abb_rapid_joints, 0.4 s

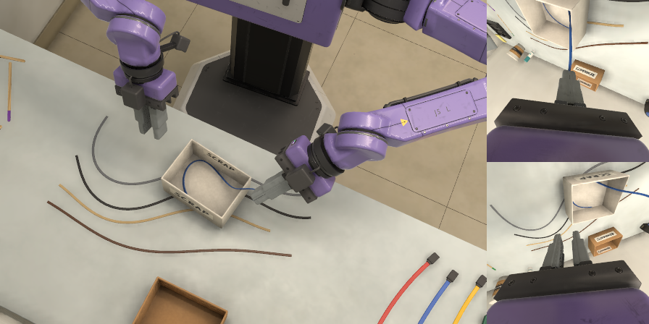R joints 141 39 59 121 -51 -70 101, 456 -75 970, 35 19 -92, 11 96 24, 20. L joints 127 71 60 126 -67 -45 46, 502 145 962, 48 -59 -65, 43 80 -41, 0. Torso joints 627. Camera 846 187 1979, -36 -8 -93, -34 94 5
T_ROB_R: MoveAbsJ [141.3,39.1,59.2,121.2,-51.5,-69.7,101.4], vmax, fine, tool0;
T_ROB_R: g_MoveTo 20.0;
T_ROB_L: MoveAbsJ [127.3,71.2,60.3,126.2,-66.8,-45.1,46.0], vmax, fine, tool0;
T_ROB_L: g_MoveTo 0.0;
Set_torso [626.8];

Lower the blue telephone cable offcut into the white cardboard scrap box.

T_ROB_R: MoveAbsJ [146.9,49.0,57.7,127.7,-47.4,-74.6,100.7], vmax, fine, tool0;
T_ROB_L: MoveAbsJ [127.3,71.1,60.3,126.2,-66.8,-45.2,46.1], vmax, fine, tool0;
